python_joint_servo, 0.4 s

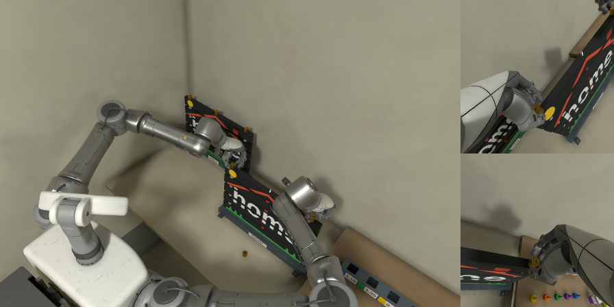R joints 88 86 -82 119 66 -78 87, 642 -402 328, 0 0 -100, 86 -50 0, 26, tips 15 29 134, 27 70 135, 7 71 135, -11 45 63. L joints 100 43 -82 102 74 -60 58, 688 -29 330, -1 0 -100, -87 50 1, 25, tips 15 -31 133, 27 -71 135, 5 -74 135, -11 -45 63. Torso joints 702. Base. Camera -131 -519 1270, 62 39 -68, 56 -83 4
right.servo_j([1.545, 1.503, -1.436, 2.084, 1.151, -1.368, 1.518])
right.gripper.move(0.026)
right.move_thumb(0.015, 0.029, 0.134)
right.move_index(0.027, 0.070, 0.135)
right.move_middle(0.007, 0.071, 0.135)
right.move_ring(-0.011, 0.045, 0.063)
left.servo_j([1.738, 0.757, -1.435, 1.788, 1.286, -1.053, 1.018])
left.gripper.move(0.025)
left.move_thumb(0.015, -0.031, 0.133)
left.move_index(0.027, -0.071, 0.135)
left.move_middle(0.005, -0.074, 0.135)
left.move_ring(-0.011, -0.045, 0.063)
torso.move(0.702)
base.move(0.000, 0.000, 0.000)

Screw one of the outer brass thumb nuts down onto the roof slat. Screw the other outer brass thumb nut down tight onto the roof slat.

right.servo_j([1.545, 1.502, -1.436, 2.084, 1.151, -1.369, 1.518])
right.gripper.move(0.028)
right.move_thumb(0.015, 0.028, 0.134)
right.move_index(0.026, 0.073, 0.136)
right.move_middle(0.007, 0.073, 0.135)
right.move_ring(-0.011, 0.044, 0.070)
left.servo_j([1.736, 0.759, -1.435, 1.790, 1.285, -1.053, 1.020])
left.gripper.move(0.028)
left.move_thumb(0.015, -0.028, 0.134)
left.move_index(0.026, -0.073, 0.135)
left.move_middle(0.007, -0.073, 0.135)
left.move_ring(-0.011, -0.044, 0.071)
